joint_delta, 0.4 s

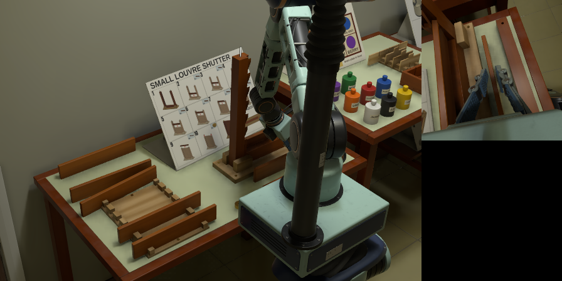R joints 30 53 5 113 -95 33 -27, 412 -335 61, 0 -54 -84, -100 0 0, 22. Torso joints 384. Base. Camera -735 880 1169, 67 -51 -55, -60 -80 1

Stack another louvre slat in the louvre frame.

R513524501483471500516500
